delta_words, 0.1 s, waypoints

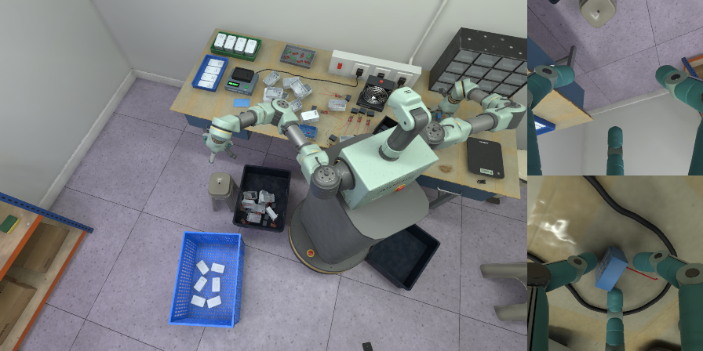R 950 1251 920, 11 99 7, 97 -10 -21, 41, tips 0 -29 146, 25 15 146, -25 14 146. L -241 1028 591, -30 94 16, -22 9 -97, 88, tips 0 52 147, 45 -26 147, -45 -26 147. Base. Camera 1275, -2 91 41, 100 2 0

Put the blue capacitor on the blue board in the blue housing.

R up 4 tipnear 2 tipleft 7 close 1t500499501i500500501m500500500 L left 1 tipaway 0 open 1t500500500i500500500m500500500 B500500500
